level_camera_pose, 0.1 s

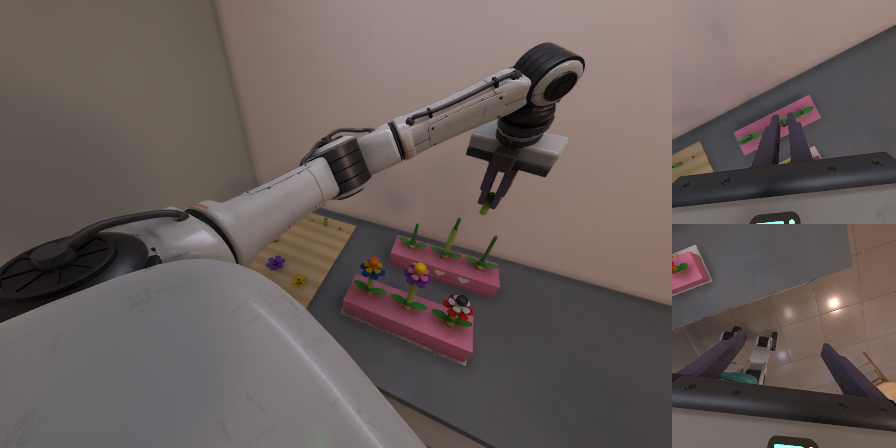R 384 211 -91, 0 100 0, 63 0 -78, 128. L 340 292 436, 24 94 25, 72 0 -69, 14. Base. Head 51 40. Camera 551, 0 64 77, 100 0 0
R596553227500600500563500422128 L585573359524594525572500431014 B500500500 E500500

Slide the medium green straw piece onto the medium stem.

L593576354525594524570500429011
